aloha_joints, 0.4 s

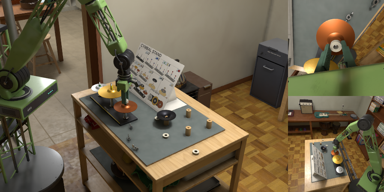R joints -6 31 122 0 26 2, 701 67 887, 0 0 -100, 7 -100 0, 30. Torso joints 573. Base. Camera 1306 -1334 1805, -29 81 -50, 94 34 0
[-0.104, 0.544, 2.133, -0.002, 0.462, 0.036, 0.29, 0.573, 0.000, 0.000, 0.000]

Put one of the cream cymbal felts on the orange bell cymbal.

[-0.104, 0.555, 2.139, -0.002, 0.446, 0.036, 0.20, 0.573, 0.000, 0.000, 0.000]
